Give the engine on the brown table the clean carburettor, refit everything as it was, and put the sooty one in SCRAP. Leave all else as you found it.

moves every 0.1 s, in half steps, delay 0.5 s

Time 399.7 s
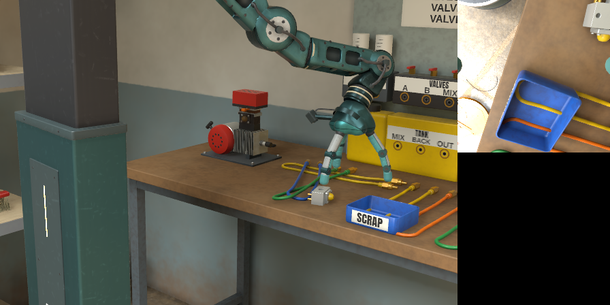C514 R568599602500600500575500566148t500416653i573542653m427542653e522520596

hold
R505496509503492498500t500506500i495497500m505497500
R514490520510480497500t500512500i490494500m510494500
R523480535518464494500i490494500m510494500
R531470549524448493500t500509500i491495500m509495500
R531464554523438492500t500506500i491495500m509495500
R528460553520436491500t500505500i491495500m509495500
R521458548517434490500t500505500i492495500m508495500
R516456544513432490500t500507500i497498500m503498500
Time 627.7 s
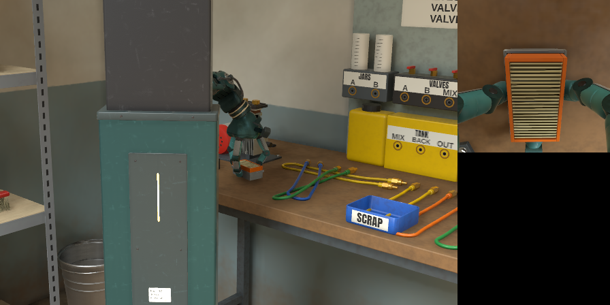C514 R511620685500600501401500488046t500468652i529517652m475515651e467545624

R502408556498490501500
R504418567498490501500
R504430579500490500500
R504442588500490500500
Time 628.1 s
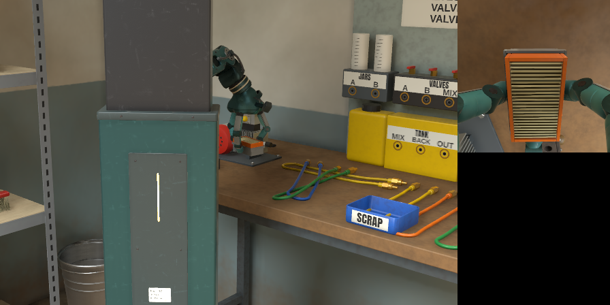C514 R511604686500600500401500486046t500468652i529517652m475515651e467545624

R505454596500490500500
R503464602500490500500
R504476604500490500500
R505486605501492502500
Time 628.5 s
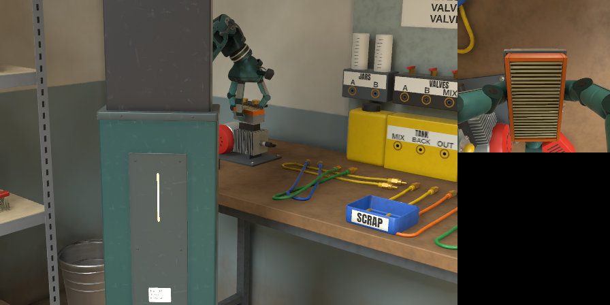C514 R511582698500600500402500478046t500468652i529517652m475515651e472544635

R505494596501494502500
R504502583502496499500
R501518555m506498499
R502528527
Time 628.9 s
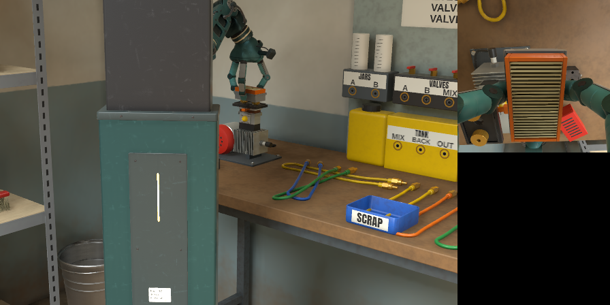C514 R512573715500600500404500472046t500468652i529517652m475515651e477539654

R500522507
Ri488492496m507498498
hold
hold
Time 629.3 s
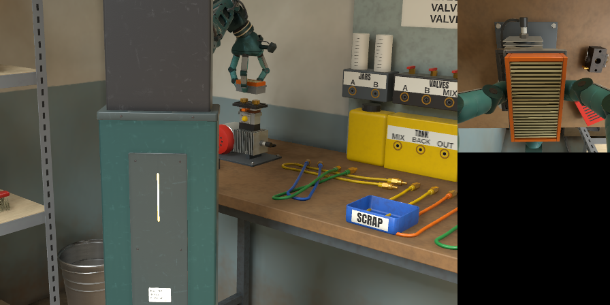C514 R513571738500600499406499466046t500468652i529517652m475515651e480529670

R501512502m507498498
R500522504498500501500m507498498
R500524504m507498498
R499520503m507498498
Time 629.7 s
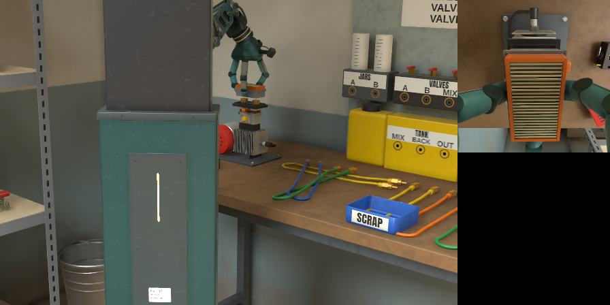C514 R513575741500600500406500466046t500468652i529517652m474515652e480528672

R500516500i488492495m507498498
R499510498i488492495m507498498
R500506500i488492495m507498498
R500504500i489493496m507498498
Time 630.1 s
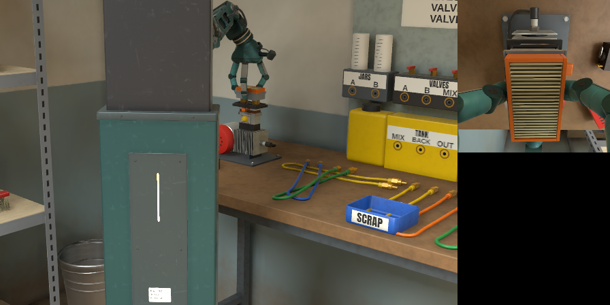C514 R513577742500600500406500466046t500468652i529517652m475515652e480528673

Ri489493496m507498498
Ri489493496m507498498
Ri488492496m507498498
R501502497i488492496m507498498
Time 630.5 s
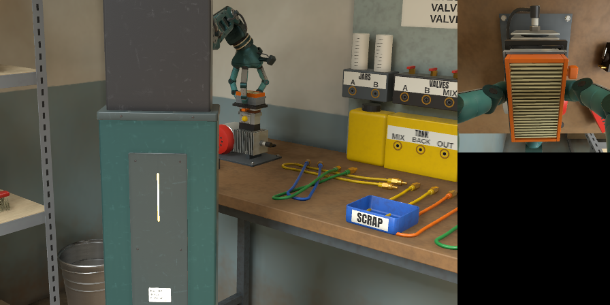C514 R513580742500600500406500466046t500468652i529516652m475515651e480528673

R502502496i488492496m507498498
R502502499i488492496m507498498
R503502501i488492496m507498498
R501502502i488492495m507498498
R499502503i488492495m507498498
Rm507499498
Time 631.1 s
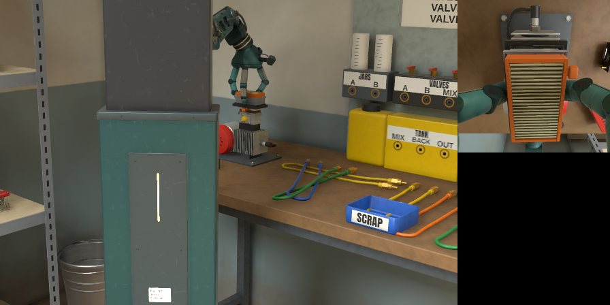C514 R513580742500600500406500466046t500468652i529517652m475515651e480528673

R497502502m506499498
R497502499m506499498
Ri488492496m506499499
R500502496i488492496m506499499
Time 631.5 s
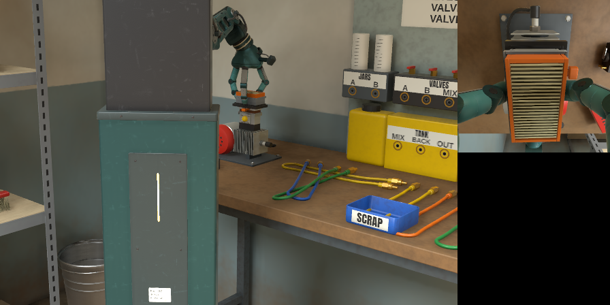C514 R513580742500600500406500466046t500469652i529517652m475515651e480528673

Ri488492496m506499499
R503502498m507499498
Ri488492496m507499498
Ri488492496m507499498
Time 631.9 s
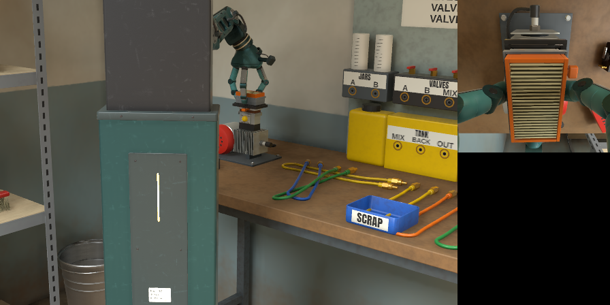C514 R513580742500600500406500466046t500468652i528516651m475515651e480528673

R501498502m507499498
R501500502m507499498
Ri488492495m507499498
R501500502t500507498i488492495m507499498
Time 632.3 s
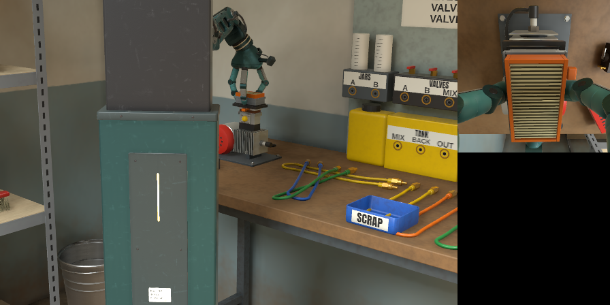C514 R513581742500600499406499466046t500468652i529517652m474515652e480528672

Ri488492495m507499498
Rm506499498
Rm506499498
Rt500505499i491494497m505499499
Rt500502500i497498499m502500500
Rt500499500i501500500m499500500
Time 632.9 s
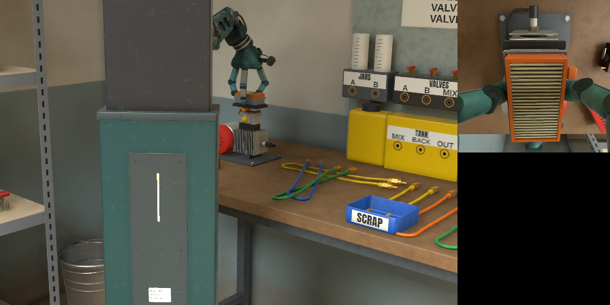C514 R513581742500600499406499466046t500468652i529517652m475515651e480528673

Rt500499500i501501500m499501500
Rt500498500i501501500m498501500
Rt500498500i502501500m498501500
Rt500494500i505503500m494504500
Ri505503500m494504500
Ri503502500
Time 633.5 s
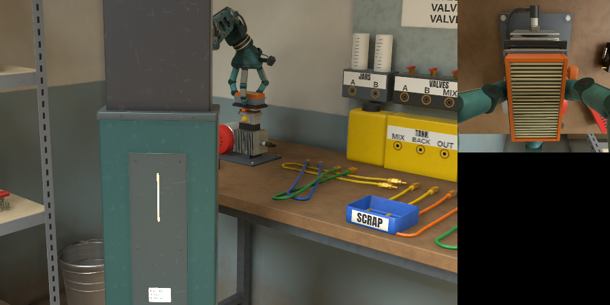C514 R513581742500600500406500466049t500467652i530517652m474515652e480528673

Rt500498500i500500501m497502501
R500498500
R500484500
R500468500
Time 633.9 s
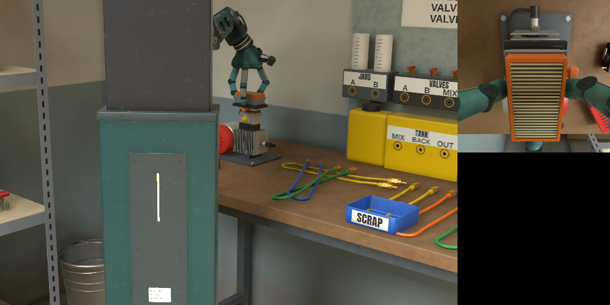C514 R513581742500600500406500466057t500463652i533519652m470517652e480528673

R500460500
R500462500
R500474500
hold
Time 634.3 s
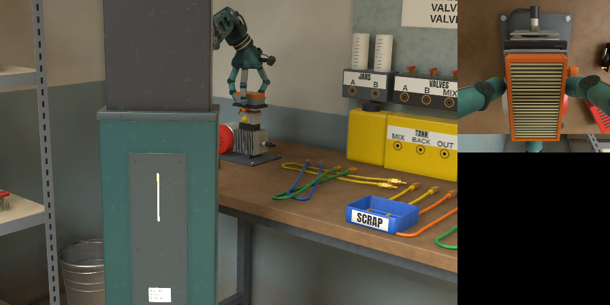C514 R513580742500600499406499466063t500460652i535520653m466520653e480528673

hold
hold
R492486498500498500500t500495500i505503500m495503500
R479474496t500489500i510505500m490506500
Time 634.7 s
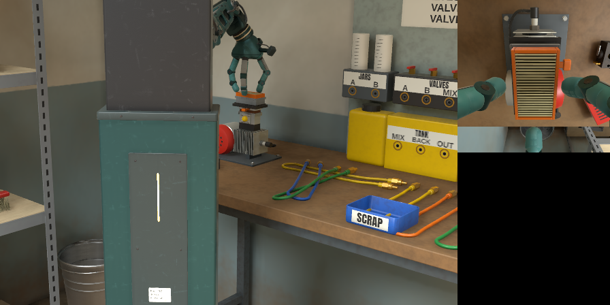C514 R513573742500600500406500466063t500460652i534520653m466520653e480527673

R451478491500494500500t500489500i510506500m490506500
R422490485500490500500
R401500481500484500500
R394504480500480500500
R393514478498478501500
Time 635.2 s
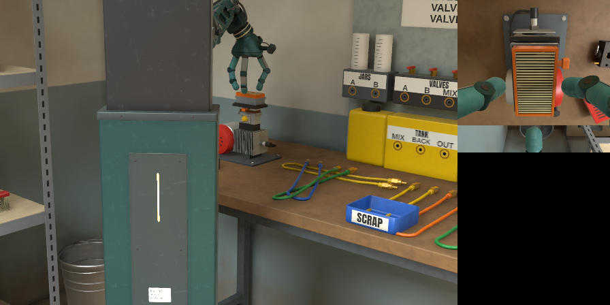C514 R513571742500600500406500466064t500459652i535520653m465520653e480527673

R396524479498478501500
R398536480498478501500
R404548481500476500500
R414564483501476502500
